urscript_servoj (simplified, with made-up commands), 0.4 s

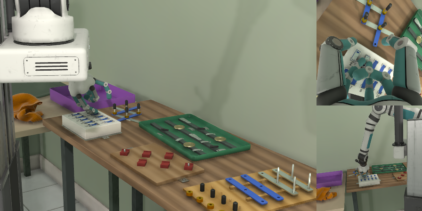R joints -90 61 100 96 -29 70, 176 563 72, 47 24 -85, 20 -97 -16, 49, tips 0 -60 147, 56 -18 146, -12 -17 93, -10 14 148, -17 -6 148. Torso joints 866. Camera 193 -1296 634, 11 95 -29, 99 -11 1
servoj([-1.5759, 1.0623, 1.7386, 1.6841, -0.4989, 1.2184])
rq_move(176)
set_thumb([0.000, -0.060, 0.147])
set_index([0.056, -0.018, 0.146])
set_middle([-0.012, -0.017, 0.093])
set_ring([-0.010, 0.014, 0.148])
set_little([-0.017, -0.006, 0.148])
set_torso([0.866])

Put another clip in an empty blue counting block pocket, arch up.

servoj([-1.5721, 1.0625, 1.7405, 1.6767, -0.4972, 1.2231])
rq_move(177)
set_index([0.057, -0.019, 0.147])
set_middle([-0.012, -0.017, 0.094])
set_ring([-0.010, 0.013, 0.147])
set_little([-0.016, -0.004, 0.147])
